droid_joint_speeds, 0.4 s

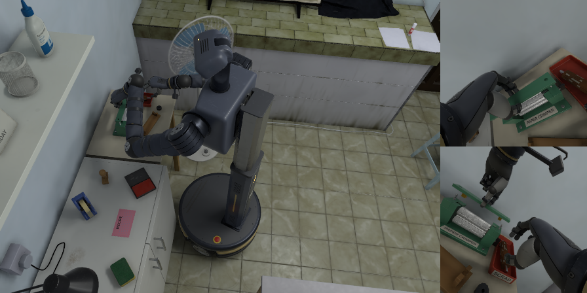R joints 8 38 -33 120 0 -37 38, 531 -128 115, 53 22 -82, 76 30 58, 40, tips 15 19 124, 24 74 125, 7 75 125, -10 40 66, -21 39 59. L joints 48 6 -53 92 5 -106 69, 578 23 139, 1 1 -100, -93 -37 -1, 23, tips 15 -27 124, 24 -65 125, 7 -65 125, -11 -43 56, -22 -42 51. Torso joints 727. Base. Camera -339 827 1418, 23 -52 -82, -89 -46 4

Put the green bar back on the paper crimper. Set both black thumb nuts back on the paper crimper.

[0.00, 0.01, 0.00, 0.00, 0.00, 0.01, 0.00, 0.58, 0.000, 0.000, 0.000, 0.000, 0.000, 0.000, 0.000, 0.000, 0.000, 0.000, 0.000, 0.000, 0.000, 0.000, 0.000, -0.03, -0.02, -0.01, -0.08, 0.00, 0.06, 0.00, 0.91, -0.002, 0.011, 0.001, -0.001, -0.005, 0.001, 0.001, -0.005, 0.002, 0.000, 0.000, 0.000, 0.000, 0.000, 0.000, 0.000, 0.000, 0.000, 0.000]
